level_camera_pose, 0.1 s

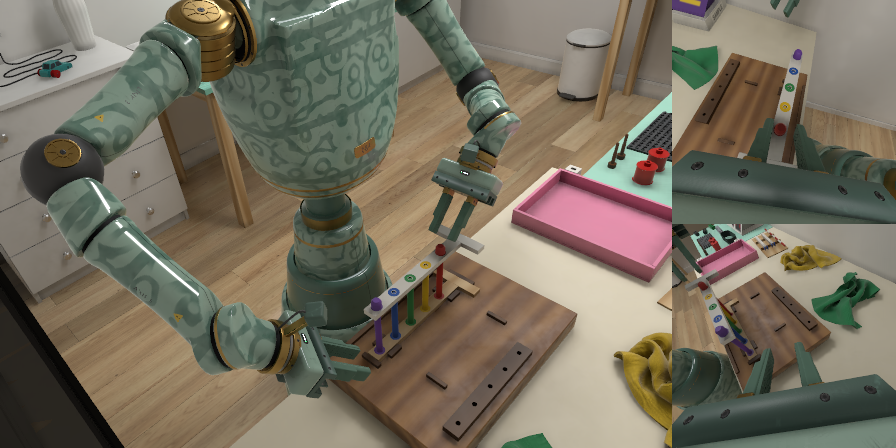R -31 634 473, 72 65 26, 34 0 -94, 30. L 140 622 741, -48 71 -52, -74 0 68, 30. Base. Camera 1588, -6 62 78, 100 9 0
R492659368572565526534500406030 L535655435452571448426500568030 B500500500

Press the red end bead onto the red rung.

R492659369 L541652444453567442423500563030
